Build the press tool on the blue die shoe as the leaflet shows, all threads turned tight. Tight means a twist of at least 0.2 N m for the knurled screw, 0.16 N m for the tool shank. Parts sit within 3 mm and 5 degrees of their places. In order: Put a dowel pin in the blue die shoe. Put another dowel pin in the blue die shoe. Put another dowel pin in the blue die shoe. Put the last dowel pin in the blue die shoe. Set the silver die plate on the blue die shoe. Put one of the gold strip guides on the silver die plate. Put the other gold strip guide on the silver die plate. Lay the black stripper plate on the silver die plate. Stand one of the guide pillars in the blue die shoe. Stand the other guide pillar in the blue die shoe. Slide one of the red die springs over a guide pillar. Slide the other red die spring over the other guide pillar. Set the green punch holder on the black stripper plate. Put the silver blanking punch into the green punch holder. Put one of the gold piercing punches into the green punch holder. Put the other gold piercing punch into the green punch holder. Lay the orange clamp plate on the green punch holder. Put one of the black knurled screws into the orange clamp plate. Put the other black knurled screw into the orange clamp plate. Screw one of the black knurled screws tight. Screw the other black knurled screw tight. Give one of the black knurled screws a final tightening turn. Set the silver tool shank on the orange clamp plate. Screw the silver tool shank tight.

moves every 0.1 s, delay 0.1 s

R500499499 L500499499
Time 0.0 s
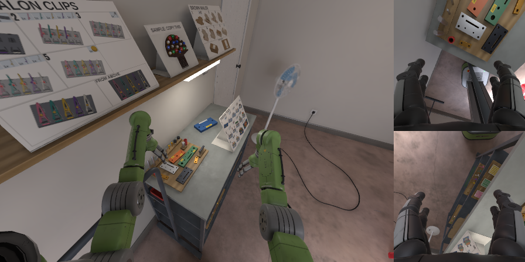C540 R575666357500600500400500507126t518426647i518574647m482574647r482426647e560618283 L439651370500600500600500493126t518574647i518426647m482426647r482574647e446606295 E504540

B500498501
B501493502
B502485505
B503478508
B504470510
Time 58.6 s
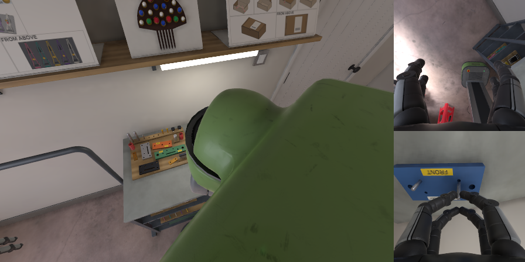C551 R536683416504595531400503504003t518489646i518508646m482505646r482494646e521630321 L342647233500600500548500588126t518574647i518426647m482426647r482574647e413602209 E439551

R501513494
R500513493
hold
hold
hold
hold
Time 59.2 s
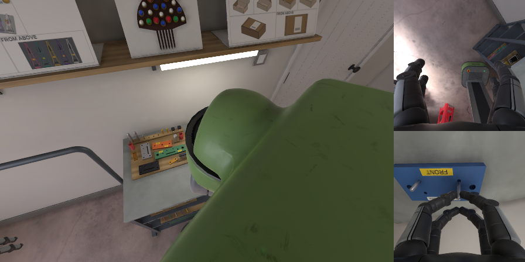C551 R536684417504595532400503504003t518489646i518508646m482505646r482494646e521630322 L342647233500600500548500588126t518574647i518426647m482426647r482574647e413603209 E439551

hold
R501509493
R501506493
R501505493
R501505494
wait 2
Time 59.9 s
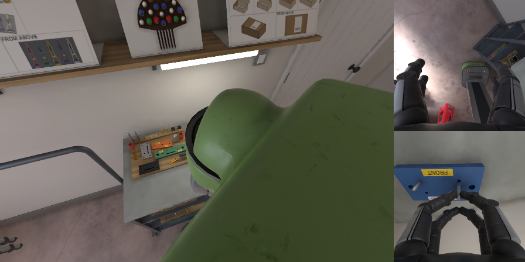C551 R536683416504595531400503504003t518489646i518508646m482505646r482494646e521630321 L342646233500600500548500588126t518574647i518426647m482426647r482574647e414602209 E439551

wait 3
R501510495497500501500
R501512495
R502512496
R502512496
R502512496
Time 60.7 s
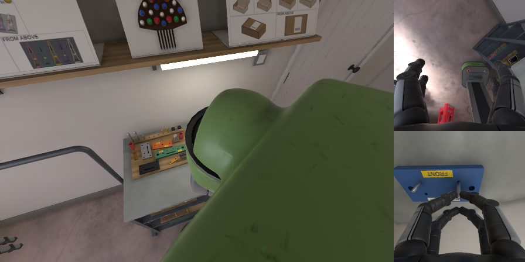C551 R536684416503595530400503503003t518489646i518508646m482505646r482494646e521630322 L343647233500600500548500588126t518574647i518426647m482426647r482574647e414602209 E439551

R501513496
R501513495
R501513495
hold
hold
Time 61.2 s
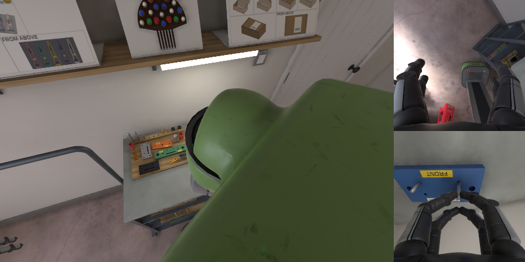C551 R536685416504595531400503503003t518489646i518508646m482505646r482494646e521630322 L343647233500600500548500588126t518574647i518426647m482426647r482574647e414603209 E439551

hold
hold
hold
R501509494
R501506494
R501505495i500489496
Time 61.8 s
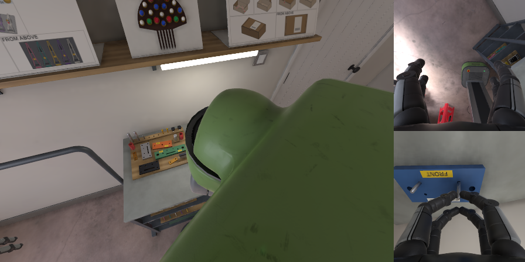C551 R536684416504595530400503503003t518489646i518508646m482505646r482494646e521630322 L343647233500600500548500588126t518574647i518426647m482426647r482574647e414602209 E439551

R502505496
hold
R502508497498501500500
hold
R501508497
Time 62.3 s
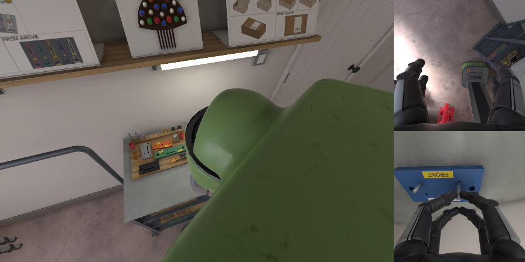C551 R536683416504595530400503504003t518489646i518508646m482505646r482494646e521630322 L343646234500600500548500588126t518574647i518426647m482426647r482574647e414602210 E439551

hold
hold
R501509498498500501500
R501511498498500502500
R502510499
R503511499
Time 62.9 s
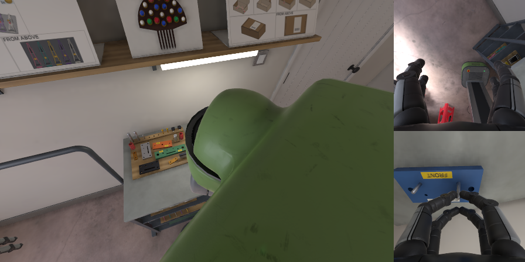C551 R536684416503595530400502504003t518489646i518508646m482505646r482494646e521630323 L342647234500600500548500588126t518574647i518426647m482426647r482574647e414602210 E439551

R503511499
R502512498
R502512498498500501500
hold
R502512498
